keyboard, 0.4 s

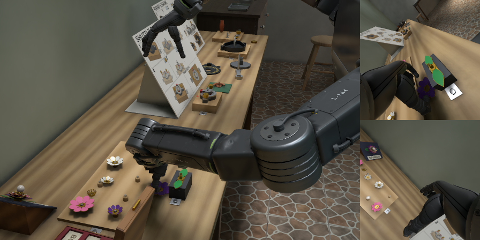R -40 312 1012, 0 100 0, -99 0 15, 81, tips 13 -10 103, 18 89 104, 3 90 105, -11 90 102, -24 88 86. L -45 562 781, -7 100 3, -19 2 -98, 32, tips 13 -8 95, 13 -70 96, 5 -37 58, -8 -34 52, -18 -33 47. Base. Camera 582, 0 45 89, 100 -1 0

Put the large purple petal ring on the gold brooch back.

L> a1 f11 s2 e1
